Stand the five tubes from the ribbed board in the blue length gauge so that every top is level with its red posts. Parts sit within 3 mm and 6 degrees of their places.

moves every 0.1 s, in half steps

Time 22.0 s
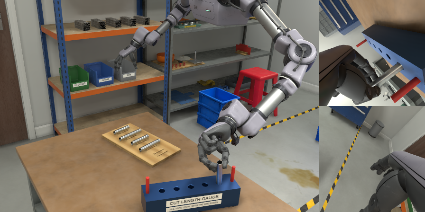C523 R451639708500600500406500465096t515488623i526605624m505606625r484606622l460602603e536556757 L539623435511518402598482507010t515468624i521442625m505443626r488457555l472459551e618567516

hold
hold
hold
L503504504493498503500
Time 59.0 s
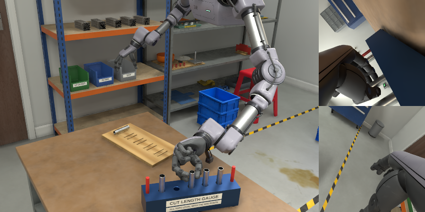C523 R451639708500600500406500465096t515488623i526605624m505606625r484606622l460602603e536556757 L520631434510505401599495510014t515469625i522439626m505440625r488457556l472460551e596587525

L498494521t500500499i500499500m500499500
L490488532t500503500i500497500m500497500
L480482547t500506500i501494500m500494500r500502504l500501503
L464480566504502499500t500505500r500503506l500501504
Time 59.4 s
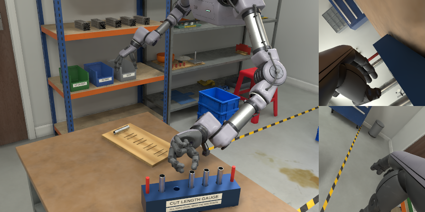C523 R451639708500600500406500465096t515488623i526605624m505606625r484606622l460602603e536556757 L517628442510505401599495510021t515472625i522435625m505436625r488458558l472460553e599588528

L454482580508504498500m500496500r500503506l500501504
L450486581515508495500r500501506l500501504
L454490570523510492500l500501504
L458492559525512491500r500500503l500501504
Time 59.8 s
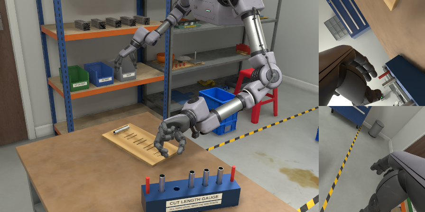C523 R451639708500600500406500465096t515488623i526605624m505606625r484606622l460602603e536556757 L507625458505519402599490503025t515474624i522433625m505433625r489460565l473462558e599593537

L463492552525510491500r500500502l500501502
L468494547525510491500
L466494547527512491500t500499500
L464498548529512490500
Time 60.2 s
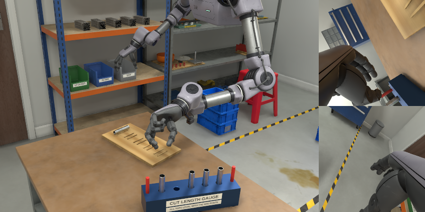C523 R451639708500600500406500465096t515488623i526605624m505606625r484606622l460602603e536556757 L499625468498537407599485492025t515473624i522433625m505433625r489460566l473462559e596597544

L461498552533514490500
L456498559538518487500
L449498565546520485500
L442500570550522484500
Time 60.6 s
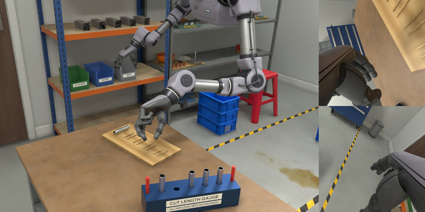C523 R451639708500600500406500465096t515488623i526605624m505606625r484606622l460602603e536556757 L489626482492562422595481475024t515473624i522433625m505433625r489460566l473462559e588600547

L439500573553524482500
L435502578557526481500
L435504576557524481500
L433508576557524481500
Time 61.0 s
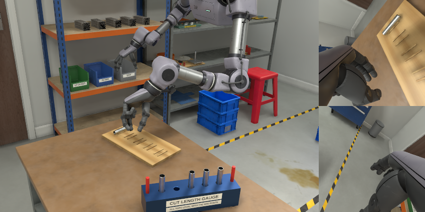C523 R451639708500600500406500465096t515488623i526605624m505606625r484606622l460602603e536556757 L475627500490588454585484450024t515473624i522433625m505433625r489460566l473462559e571600544

L430512579557524481500
L428518581553522482500
L426522583550520482500
L435526576540516486500
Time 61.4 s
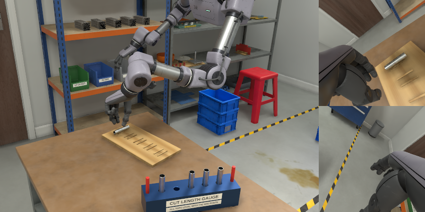C523 R451639708500600500406500465096t515488623i526605624m505606625r484606622l460602603e536556757 L460632518497600490574495433024t515473624i522433625m505433625r489460566l473462559e548595544

L445528563529512490500
L465530541513506495500
L481528526
L492518512
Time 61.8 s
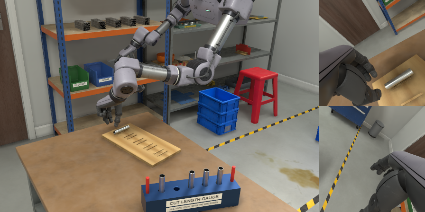C523 R451639708500600500406500465096t515488623i526605624m505606625r484606622l460602603e536556757 L454638527500600500571499430024t515473624i522433625m505433625r489460566l473462559e537592548

L496506503
hold
hold
L515520513502498500500
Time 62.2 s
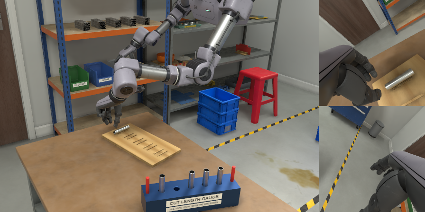C523 R451639708500600500406500465096t515488623i526605624m505606625r484606622l460602603e536556757 L453638527500600499571500430024t515473624i522433625m505433625r489460566l473462559e537592549

L525538526502496500500
L527546525
L518540517
L505528505
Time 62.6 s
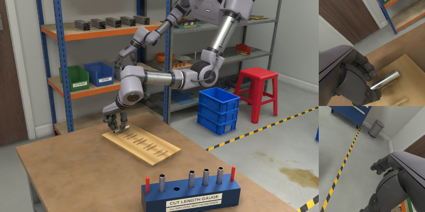C523 R451639708500600500406500465096t515488623i526605624m505606625r484606622l460602603e536556757 L458647532500600500572500431024t515473624i522433625m505433625r489460566l473462559e542596552

L500520502
L500510500
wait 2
Lt500497500i500504500m500504500
Lt500496500i500505500m500505500
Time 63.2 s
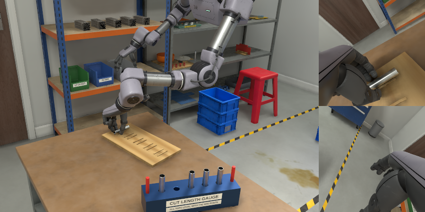C523 R451639708500600500406500465096t515488623i526605624m505606625r484606622l460602603e536556757 L458648532500600500572500431024t515473624i522434626m505434625r489460566l473462559e542596553

Lt500495500i499506500m500505500
Lt500496500i499506500m500505500
Lt500495500i499506500m500505500
Lt500499500i500502500m500501500
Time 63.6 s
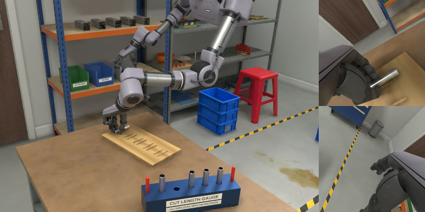C523 R451639708500600500406500465096t515488623i526605624m505606625r484606622l460602603e536556757 L458648532500600500572500431015t515470625i522439626m505440626r489460566l473462559e542596553

Lt501492497i500504498m500502498r500500499
Lt501492497r500500497l500500498
Lt501490497i499506498m500505498
L502502500t501492499r500500497l500500498
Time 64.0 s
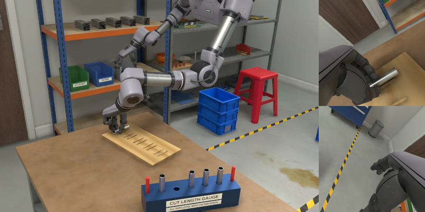C523 R451639708500600500406500465096t515488623i526605624m505606625r484606622l460602603e536556757 L458648532500600500572500431012t515467624i522440625m505440625r489460564l473462558e542596553

L502500502498500502500
L504498501493500507500t501490497i499507498m500506498r500499498l500499498
L505494505488500512500t501488497r500499498
L507490507481500518500
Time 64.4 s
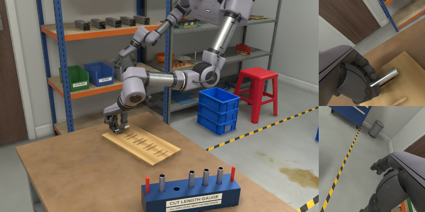C523 R451639708500600500406500465096t515488623i526605624m505606625r484606622l460602603e535556757 L458648532495600496572501431011t515467624i522441625m505440625r489459561l473462556e545598555

L510484508474502525500t501487496i499508498m500507497r500499498l500499498
L513480514466504533500t502485495m500507497r500499498
L514480520461508540500
L517482523458516545500t502483494i499509496m500508496r500500498l500500498
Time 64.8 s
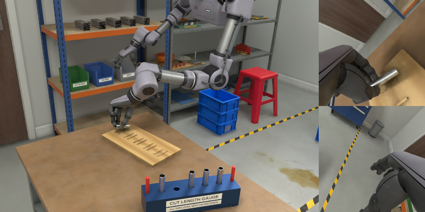C523 R451639708500600500406500465096t515488623i526605624m505606625r484606622l460602603e535556757 L459643534472592473570501429011t515467624i521441626m505441625r488458559l472461554e557603566

L519484523456522549500
L523484524459528553500t502482494i499511496m500509496r500499498l500499498
L527478505466520543500
L533464471478502525500
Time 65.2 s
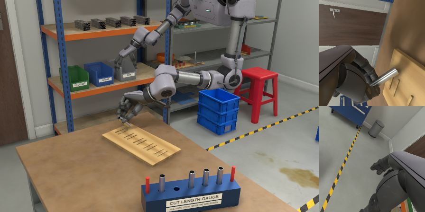C523 R451639709500600500406500465096t515488623i526605624m505606625r484606622l460602603e535556757 L463638537439567457558500418010t515467624i521441625m505441625r488457557l472460552e575606575

L538458434488484510500
L545462406489474506500
L553470392487466507500
L552476390485462507500
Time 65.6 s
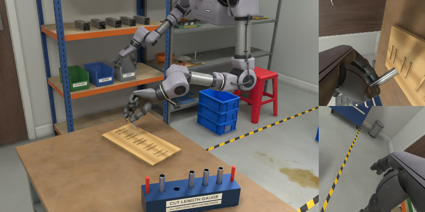C523 R451639708500600500406500465096t515488623i526605624m505606625r484606622l460602603e535556757 L473630519444558441571497429010t515467624i521441626m505441625r488457557l472460551e587604565

L550480389485460507500
L546484391485460507500
L544488398483460507500
L541490405483462507500
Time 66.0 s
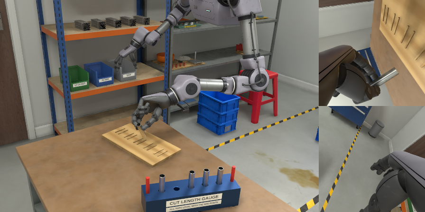C523 R451639708500600500406500465096t515488623i526605624m505606625r484606622l460602603e535556757 L484626495461549422588495452010t515467624i521441626m505441625r488457557l472460551e595601555

L534492414485466507500
L531494419487468505500
L530496421489468504500
L532496421489470506500
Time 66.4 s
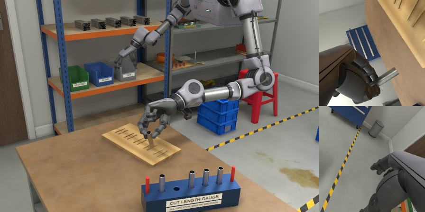C523 R451639708500600500406500465096t515488623i526605624m505606625r484606622l460602603e535556757 L491624477478540411596495474010t515467624i521441626m505441625r488457557l472460551e597598547

L534496414487470507500
L536494403487468505500
L540496392487466507500
L543496386487468507500
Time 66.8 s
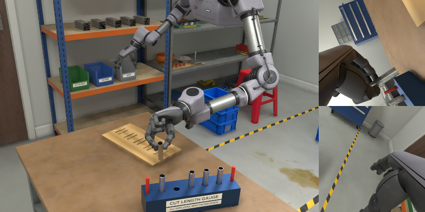C523 R451639708500600500406500465096t515488623i526605624m505606625r484606622l460602603e536556757 L500623457498531405600498497010t515467624i521441626m505441625r488457557l472460551e596594536

L544500388489474504500
L538502399494484503500
L528506423498492502500
L519506450
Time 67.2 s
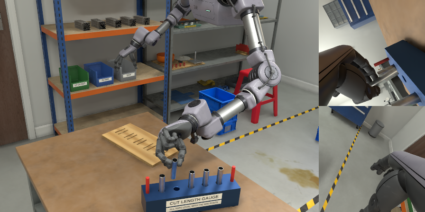C523 R451639708500600500406500465096t515488623i526605624m505606625r484606622l460602603e535556757 L509623436510526404599500510010t515467624i521441626m505441625r488457557l472460551e593588525

L511506471
L504504489
L502502498
hold
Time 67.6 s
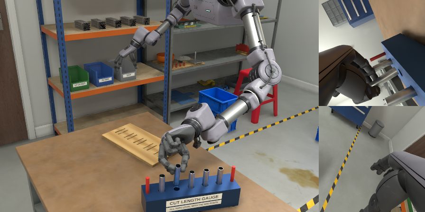C523 R451639708500600500406500465096t515488623i526605624m505606625r484606622l460602603e536556757 L510624432510526404599501511010t515467624i521441626m505441625r488457557l472460551e593587523

hold
L498502492498500502500
L499506486499500504500
L501508485
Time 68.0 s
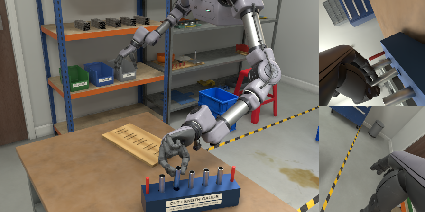C523 R451639708500600500406500465096t515488623i526605624m505606625r484606622l460602603e536556757 L510625430510526404599502511010t515467624i521441626m505441625r488457557l472460551e592586522

L504506487
L502506489
L500504492
L501504494
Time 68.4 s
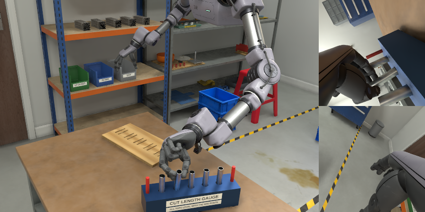C523 R451639708500600500406500465096t515488623i526605624m505606625r484606622l460602603e536556757 L511626428510526404599503511010t515467624i521441626m505441625r488457557l472460551e591586521

hold
L500504500496500499500
L499506504494500499500
L499506504496500499500
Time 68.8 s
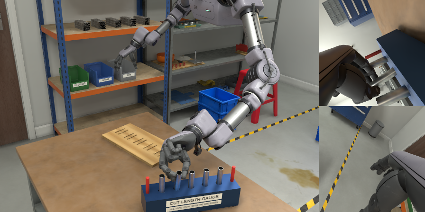C523 R451639708500600500406500465096t515488623i526605624m505606625r484606622l460602603e536556757 L510626428510523403599502511010t515467624i521441626m505441625r488457557l472460551e590586521

hold
hold
hold
L501504504491500498500
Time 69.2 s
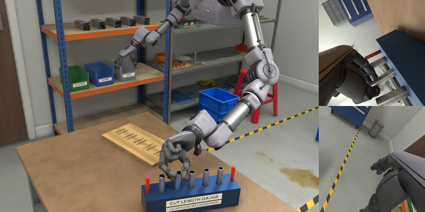C523 R451639708500600500406500465096t515488623i526605624m505606625r484606622l460602603e536556757 L510627428510522403599502510010t515467624i521441626m505441625r488457557l472460551e590586521

L500508508485500497500
L498512511481500496500
L498516511481500496500
L498518511483500495500
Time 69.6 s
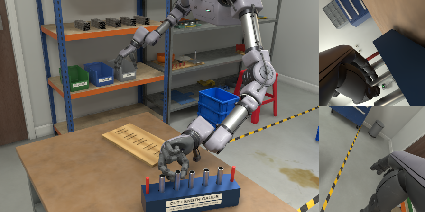C523 R451639708500600500406500465096t515488623i526605624m505606625r484606622l460602603e536556757 L510629430510508401599500510010t514467624i521441626m505441625r488457557l472460551e588588523

L500520508487500496500
L498514502
L500508500
L500504500
